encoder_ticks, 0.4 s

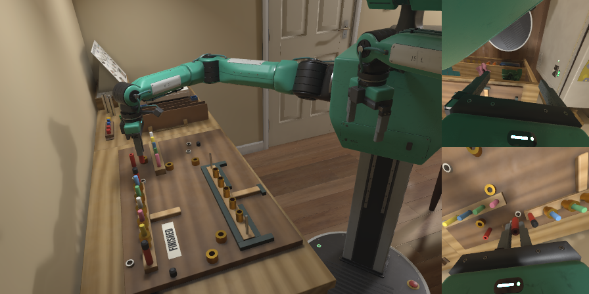R joints 119 88 -117 83 -89 91 -137, 477 -703 154, 1 0 -100, 73 68 1, 17. L joints 113 8 -76 129 119 -88 82, 247 -37 294, -1 0 -100, 67 74 -1, 110. Torso joints 622. Base. Camera 1042 103 678, -68 -54 -50, -58 81 -8
3399,3046,722,2995,1031,3087,484,17,3334,2136,1187,3512,3399,1045,2976,110,622,0,0,2048

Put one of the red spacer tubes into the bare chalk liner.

3374,3018,770,3167,1053,3107,635,13,3334,2136,1186,3512,3398,1045,2976,110,622,0,0,2048
